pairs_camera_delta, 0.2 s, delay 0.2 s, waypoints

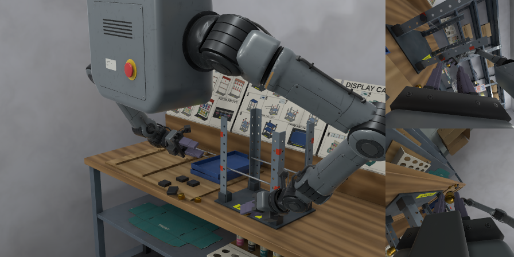R 163 240 1504, -54 31 78, -84 -27 -47, 24. L 14 75 1830, 70 20 -69, -39 -70 -60, 37. Base. Camera 754, -1 -96 -28

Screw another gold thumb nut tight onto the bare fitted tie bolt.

R: position x=+0 y=-1 z=+1 rotation rx=-0.5 ry=+0.5 rz=-0.2 grip=-23 | L: position x=-1 y=-1 z=+1 rotation rx=+0.1 ry=+0.3 rz=-0.5 | base forward=+2 left=-47 turn_left=+1.2
